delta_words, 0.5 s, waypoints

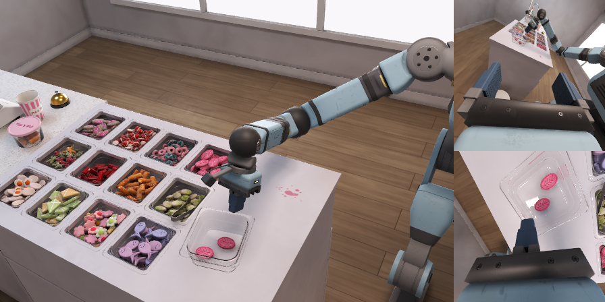R -41 816 772, -19 93 -31, -76 6 65, 0. L 599 694 445, -89 7 45, 42 -25 87, 94. Camera 966, -5 63 77, 100 8 0

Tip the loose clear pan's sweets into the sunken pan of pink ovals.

R right 6 down 4 near 16 tipaway 2 ccw 8 tipleft 3 open 45 L right 0
